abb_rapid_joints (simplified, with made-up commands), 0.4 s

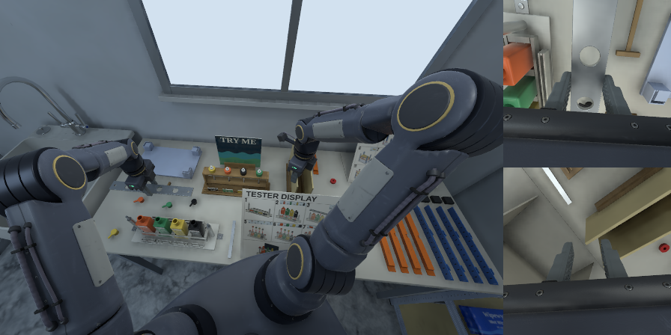R joints 26 10 4 117 -27 48 -34, 348 -360 213, 0 0 -100, 50 -87 0, 35. L joints -15 56 -17 74 -7 53 68, 583 160 134, 1 0 -100, 86 -51 1, 39. Torso joints 592. Base. Head -25 52. Camera 42 -33 799, 56 -26 -79, -42 -91 0
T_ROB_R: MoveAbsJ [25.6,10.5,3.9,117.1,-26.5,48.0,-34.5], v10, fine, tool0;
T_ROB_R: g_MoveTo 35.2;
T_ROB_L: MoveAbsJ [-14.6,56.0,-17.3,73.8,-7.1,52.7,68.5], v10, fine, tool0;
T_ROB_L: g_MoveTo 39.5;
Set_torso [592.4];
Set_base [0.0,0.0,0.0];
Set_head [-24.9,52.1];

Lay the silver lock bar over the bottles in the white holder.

T_ROB_L: MoveAbsJ [-22.6,44.0,-19.7,95.1,-8.7,45.6,73.7], v300, fine, tool0;
T_ROB_L: g_MoveTo 29.9;
Set_base [0.0,-0.1,0.0];
Set_head [-24.8,52.1];
